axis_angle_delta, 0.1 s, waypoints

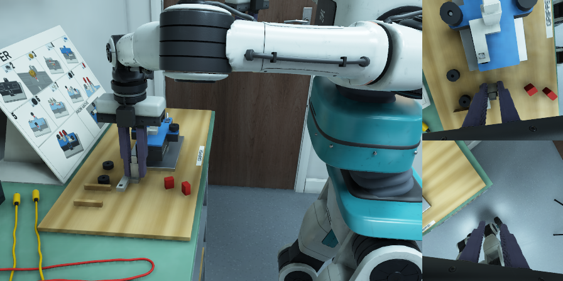R 301 -302 209, 0 0 -100, -66 -75 0, 31. L 511 100 38, 0 0 -100, -100 0 0, 20. Base. Camera 278 780 469, 9 -89 -45, -99 -11 3

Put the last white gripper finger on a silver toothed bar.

right position: 0.0 0.1 0.0; rotation: 0.00 0.07 1.00 0.6
left position: 0.0 0.0 0.0; gripper: 0.0
base: 0.0 0.0 0.0
